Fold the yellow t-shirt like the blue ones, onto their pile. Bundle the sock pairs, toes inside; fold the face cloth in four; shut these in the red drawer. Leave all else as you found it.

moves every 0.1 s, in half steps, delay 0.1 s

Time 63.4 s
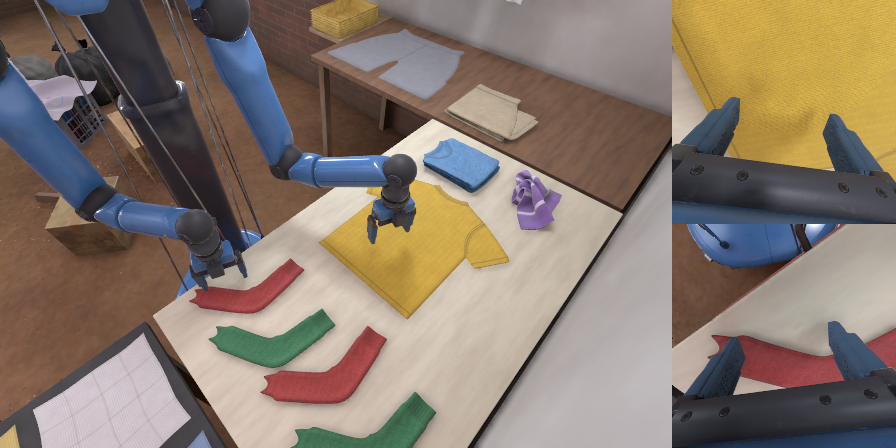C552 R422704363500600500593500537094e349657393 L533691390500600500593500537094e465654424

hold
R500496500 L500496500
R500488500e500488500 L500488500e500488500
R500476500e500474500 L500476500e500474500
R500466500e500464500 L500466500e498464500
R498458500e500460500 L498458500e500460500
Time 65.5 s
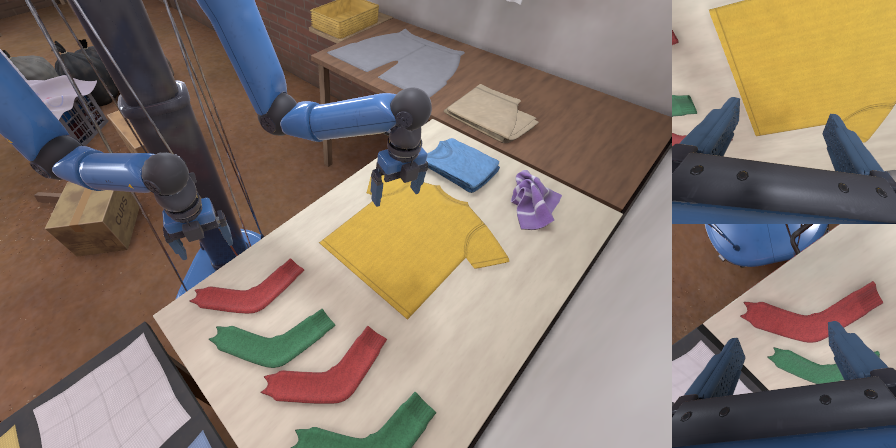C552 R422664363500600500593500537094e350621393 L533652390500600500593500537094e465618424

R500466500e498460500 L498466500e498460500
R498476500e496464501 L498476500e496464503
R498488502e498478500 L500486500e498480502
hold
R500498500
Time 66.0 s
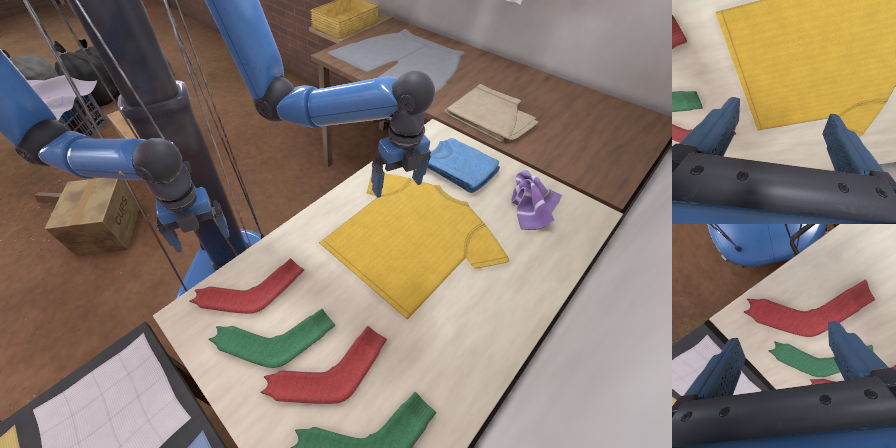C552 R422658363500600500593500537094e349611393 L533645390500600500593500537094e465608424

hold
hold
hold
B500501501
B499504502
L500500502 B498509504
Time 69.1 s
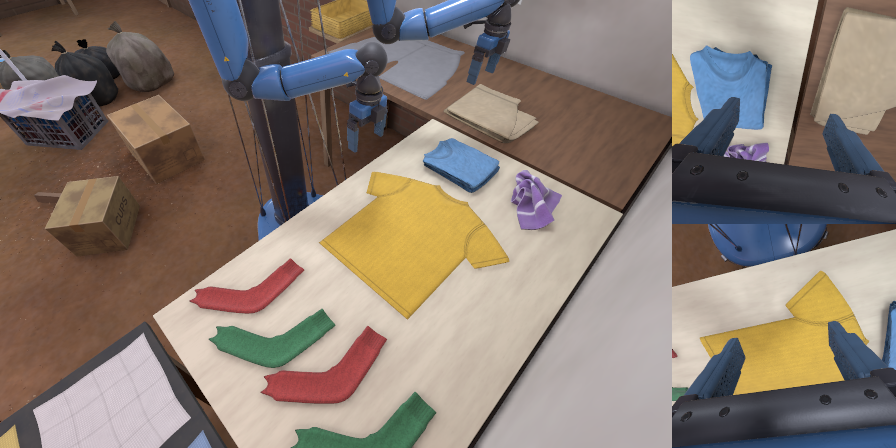C552 R521658450500600500575500567094e442611452 L616645514500600500575500567094e539608522

B496517508
B498512506
B499507504
hold
hold
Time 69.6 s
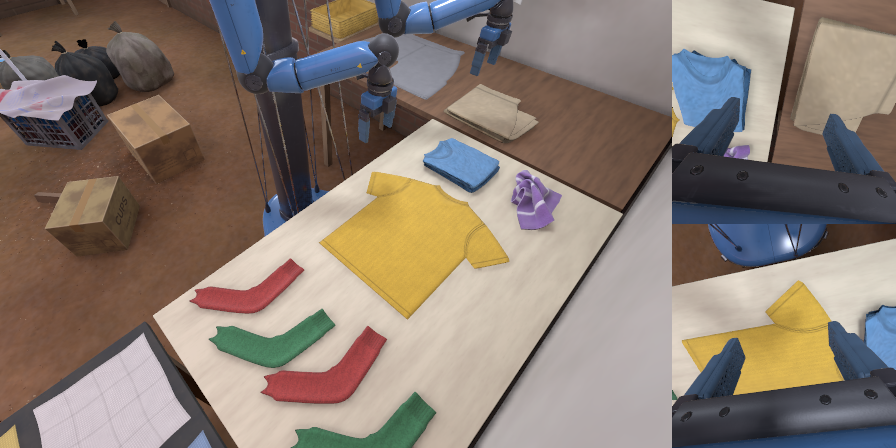C552 R528658459500600500573500569094e448611459 L620645525500600500573500569094e544608531

hold
hold
hold
hold
hold
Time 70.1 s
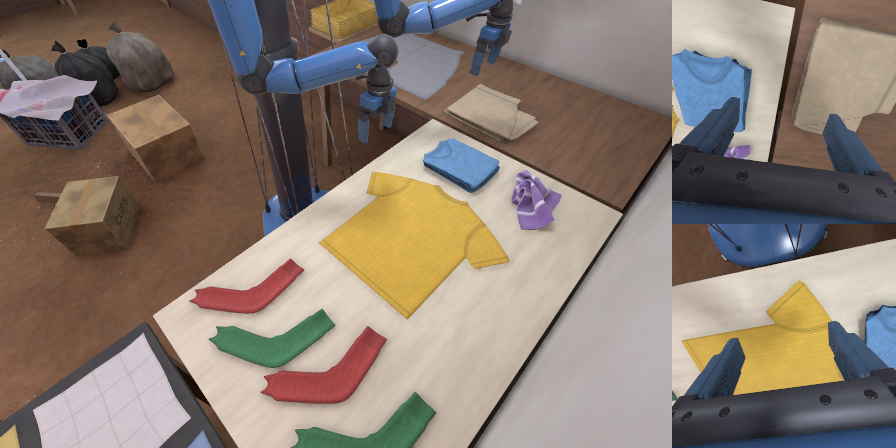C552 R527658458500600500573500569094e448611459 L620645525500600500573500569094e544608531

hold
hold
B501499500
B506495500
B515489500
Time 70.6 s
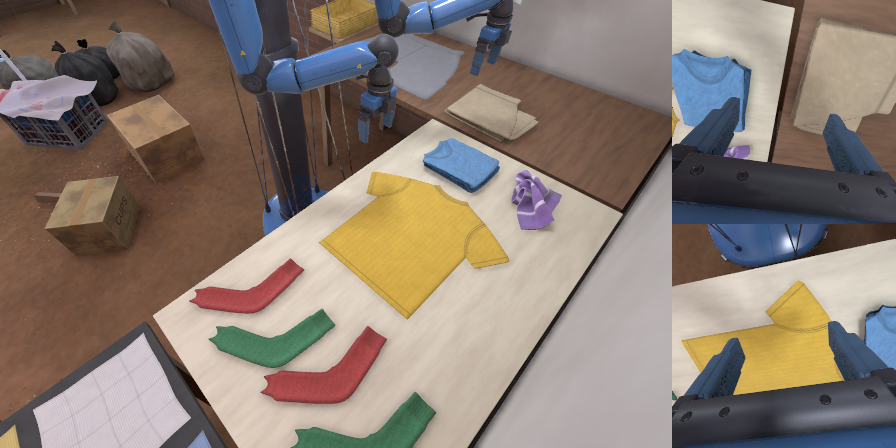C552 R527658458500600500573500569094e448611457 L620645524500600500573500569094e544608530

B522484500
B525482500
B522484500
B516489500
hold
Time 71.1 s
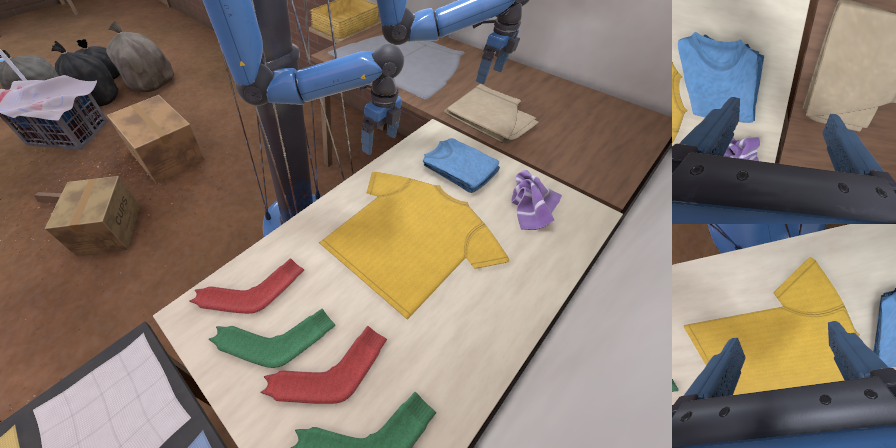C552 R529658444500600500573500569094e450611445 L622645510500600500573500569094e545608517

hold
L498500514 B500500500
R500496500500496500500 L497498496500504500500
R502498475500492500495 L497496470500508500496
R503496455500484500500 L496496446500516500500
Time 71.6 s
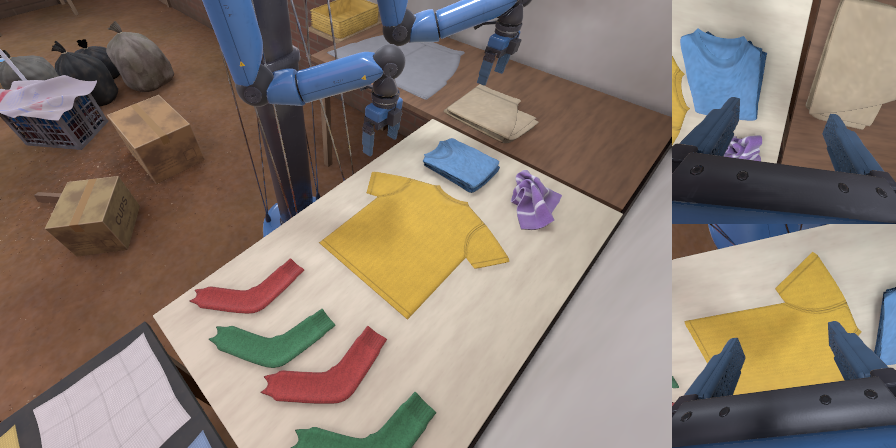C552 R529657444500600500572500570094e451611443 L622645510500600500573500568094e546608515

R504490447502478500491 L494496432502524500493
R505484443500472500500 L490492425500528500500
R507482440498468500486 L488490421498530500489
R506482436498466500500 L489492415498534500500
R506484432498466500496 L490492410500534500489
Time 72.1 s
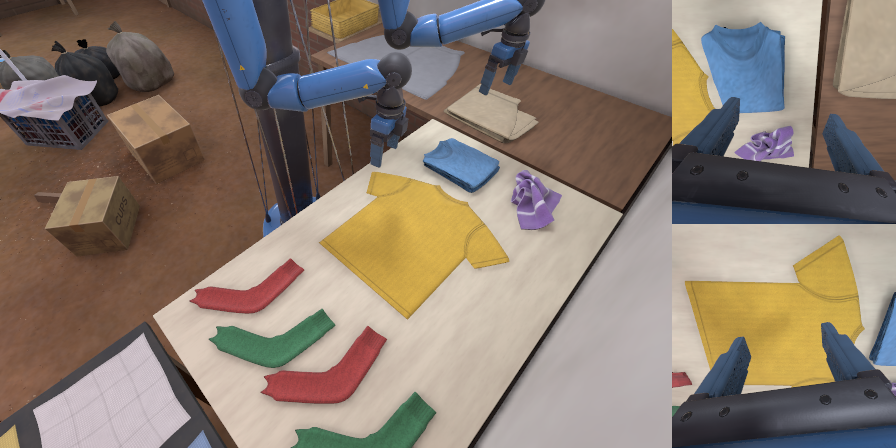C552 R531654428500600500554500584080e453611441 L620643490500600500587500550090e546608510

R509486428500466500500 L490492406500534500500
R507486428500468500496 L488492407498534500497
R507484428498468500500 L488490409498532500500
R506484432498466500495 L488490411498532500496
R506482434498466500500 L489492413498534500500
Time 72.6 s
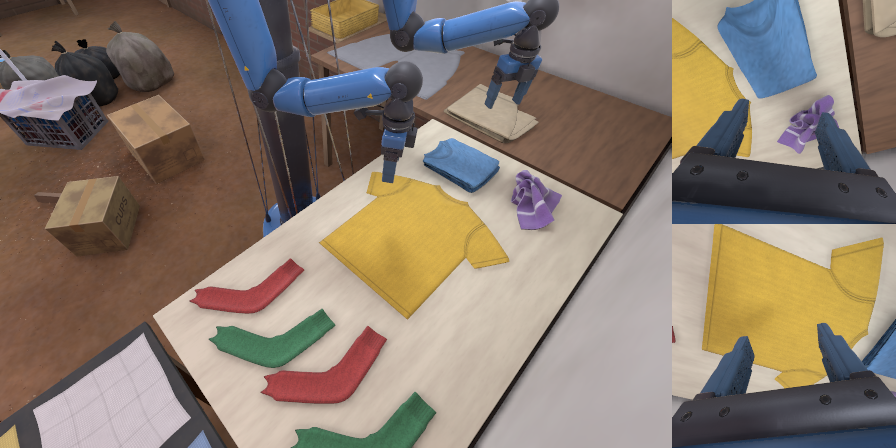C552 R533650408500600500524500597072e460610437 L617641464500600500598500519076e550606502

R506482432498466500496 L491492412500534500496
R508484432500466500500 L490492410500532498500
R507484430500468500495 L488492409498532498497
R505484430498468500500 L488490409498534500500
R506484432498466500495 L490490410498534500496
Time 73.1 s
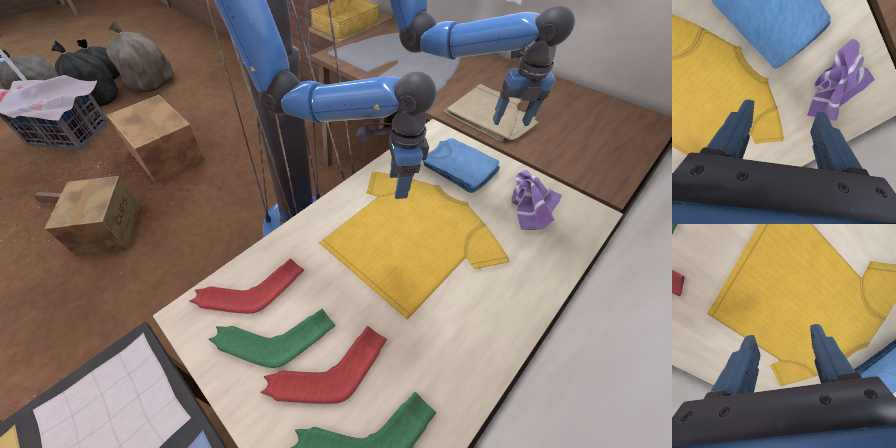C552 R534646389500600500491500600058e468607429 L613639439501600500599499486065e554601489

R508484432498466500500 L488490411500534500500
R508482432498468500496 L488490411500534500496
R506482432500468500500 L488490411498532500500
R506484432500466500495 L488492411498532500497
R505484430498466500500 L488492411498534500500
